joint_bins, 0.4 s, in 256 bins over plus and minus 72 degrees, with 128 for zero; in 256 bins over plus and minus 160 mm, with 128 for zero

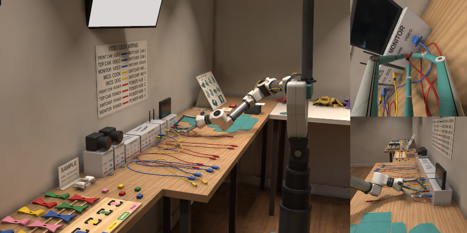R joints 80 57 -117 94 -27 -42 -55, 779 -309 40, 95 0 -32, -32 0 -95, 27, tips 0 -20 200, 18 10 199, -17 10 200. Torso joints 339. Base. Camera -155 2176 717, 35 -91 -22, -93 -36 0

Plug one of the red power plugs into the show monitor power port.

127 128 129 128 126 126 129 40 128 128 128 128 128 128 128 128 128 128 128 128 128
